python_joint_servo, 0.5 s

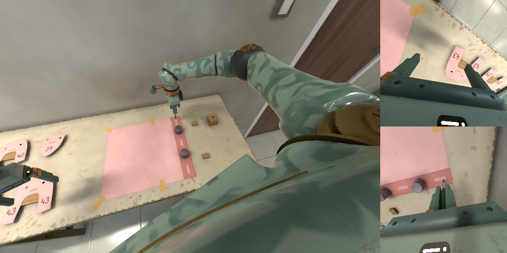R joints 86 32 -105 71 -115 81 -54, 554 -232 86, 1 0 -100, 94 -33 1, 10. L joints 66 60 -70 101 108 -105 72, 458 339 139, 0 0 -100, 0 100 0, 110. Torso joints 373. Base. Head -33 54. Camera 115 -40 599, 49 -32 -81, -55 -84 0
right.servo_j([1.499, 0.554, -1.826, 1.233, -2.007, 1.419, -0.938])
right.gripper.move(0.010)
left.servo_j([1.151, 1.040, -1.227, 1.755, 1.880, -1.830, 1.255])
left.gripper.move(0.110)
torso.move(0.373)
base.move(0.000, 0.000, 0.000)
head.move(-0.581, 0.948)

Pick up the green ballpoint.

right.servo_j([1.482, 0.562, -1.823, 1.248, -2.014, 1.396, -0.917])
right.gripper.move(0.000)
